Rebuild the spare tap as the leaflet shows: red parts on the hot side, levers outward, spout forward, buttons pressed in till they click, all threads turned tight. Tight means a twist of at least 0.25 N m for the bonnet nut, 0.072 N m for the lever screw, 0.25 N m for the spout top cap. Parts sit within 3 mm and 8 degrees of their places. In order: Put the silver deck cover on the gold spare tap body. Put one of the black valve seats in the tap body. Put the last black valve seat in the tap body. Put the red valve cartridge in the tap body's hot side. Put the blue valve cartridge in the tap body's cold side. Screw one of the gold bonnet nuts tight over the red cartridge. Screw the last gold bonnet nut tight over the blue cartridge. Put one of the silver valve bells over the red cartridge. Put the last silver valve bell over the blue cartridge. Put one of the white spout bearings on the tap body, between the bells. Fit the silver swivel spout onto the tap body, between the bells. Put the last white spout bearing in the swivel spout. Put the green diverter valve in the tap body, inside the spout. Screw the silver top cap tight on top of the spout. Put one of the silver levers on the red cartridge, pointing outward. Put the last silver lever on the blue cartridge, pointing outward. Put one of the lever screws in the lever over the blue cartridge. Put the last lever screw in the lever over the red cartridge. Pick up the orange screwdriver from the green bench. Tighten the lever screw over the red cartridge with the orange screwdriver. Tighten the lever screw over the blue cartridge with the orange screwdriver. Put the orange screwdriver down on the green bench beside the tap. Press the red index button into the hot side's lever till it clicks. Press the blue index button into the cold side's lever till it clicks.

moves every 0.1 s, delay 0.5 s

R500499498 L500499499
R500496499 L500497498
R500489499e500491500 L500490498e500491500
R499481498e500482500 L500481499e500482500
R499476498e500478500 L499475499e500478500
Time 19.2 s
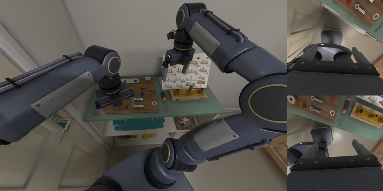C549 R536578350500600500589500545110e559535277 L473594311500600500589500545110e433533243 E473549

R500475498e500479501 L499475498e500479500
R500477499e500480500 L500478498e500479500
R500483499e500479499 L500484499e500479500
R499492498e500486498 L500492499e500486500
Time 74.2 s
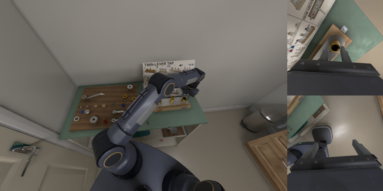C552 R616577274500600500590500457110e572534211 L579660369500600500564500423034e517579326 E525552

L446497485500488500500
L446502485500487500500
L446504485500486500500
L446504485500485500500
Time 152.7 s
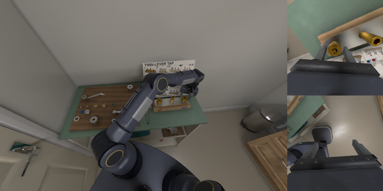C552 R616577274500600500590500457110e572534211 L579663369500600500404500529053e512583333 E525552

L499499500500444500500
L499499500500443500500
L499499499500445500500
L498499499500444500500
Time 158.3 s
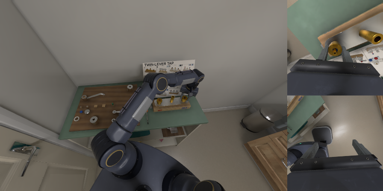C552 R616577274500600500590500457110e571534211 L579663369500600500409500542040e512583333 E525552

hold
hold
hold
hold
L499499499500500500512
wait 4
L498500500500485500500
L498500500500462500500
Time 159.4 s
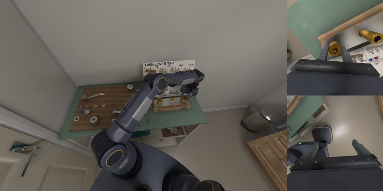C552 R616577274500600500590500457110e572534211 L579663369500600500410500543043e512583333 E525552

L498499500500448500500
L498499499500444500500
L499499499500445500500
L499499500500444500500
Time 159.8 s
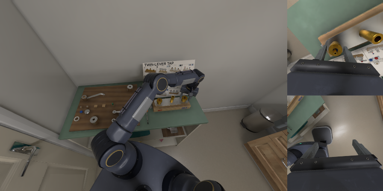C552 R616577274500600500590500457110e572534211 L579663369500600500409500540052e512583333 E525552

L499499500500443500500
L499499499500443500500
L498499499500444500500
L498499499500444500500
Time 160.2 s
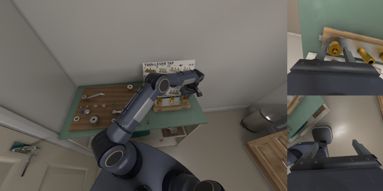C552 R616577274500600500590500457110e572534211 L579663369500600500406500467052e513582332 E525552

L499499499500444500500
L499499500500444500500
L499499500500444500500
L498499499500445500500
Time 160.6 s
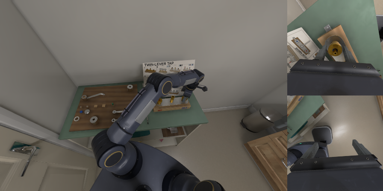C552 R616577274500600500590500457110e572534211 L579663369500600500462500408052e516581329 E525552

L498499499500445500500
L499499499500445500500
L499500500500444500500
L499500500500444500500
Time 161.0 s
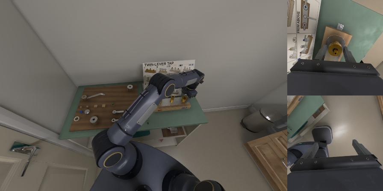C552 R616577274500600500590500457110e572534211 L579663369500600500544500410052e518580326 E525552

L498499499500444500500
L498499499500443500500
L499499499501444500500
L499499500501444500500
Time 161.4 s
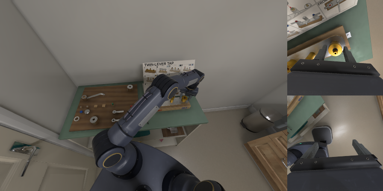C552 R616577274500600500590500457110e572534211 L579663369500600500596500471052e520579323 E525552

L498499500500443499500
L499499499500443499500
L499499499500460500500
L499499499500481500500
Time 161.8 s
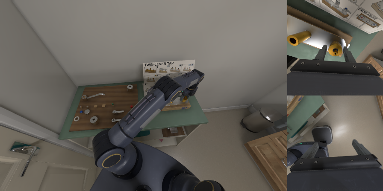C552 R616577274500600500590500457110e572534211 L579663369500600500586501551052e523579320 E525552

hold
L499499500500500500460
L498499500500500500460
L498500500500500500460
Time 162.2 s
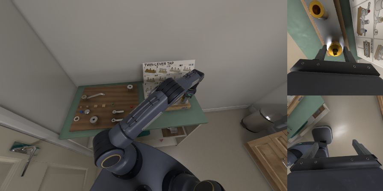C552 R616577274500600500590500457110e572534211 L579663369500600500521500598052e525579317 E525552

hold
L499499499
hold
hold
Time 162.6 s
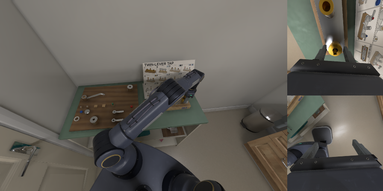C552 R616577274500600500590500457110e572534211 L579663369500600500512500599052e526580317 E525552

hold
L499499499500500500460
L499499499500500500490
L499499499500500500490
L499499499500514500490
